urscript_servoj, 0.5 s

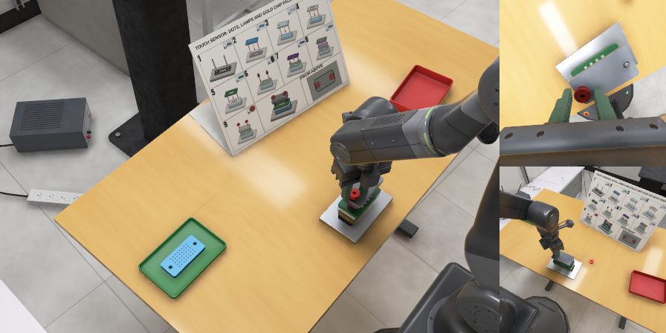R joints 2 24 112 0 44 -154, 400 -77 899, 0 0 -100, -47 -88 0, 32. Torso joints 421. Base. Camera 133 565 1863, 40 -45 -80, -75 -66 0
servoj([0.0336, 0.4144, 1.9573, -0.0001, 0.7712, -2.6859])
rq_move(180)
set_torso([0.421])
set_base([0.000, 0.000, 0.0000])

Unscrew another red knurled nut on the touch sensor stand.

servoj([0.0354, 0.4135, 1.9574, 0.0035, 0.7717, -1.7045])
set_base([0.000, 0.000, -0.0001])
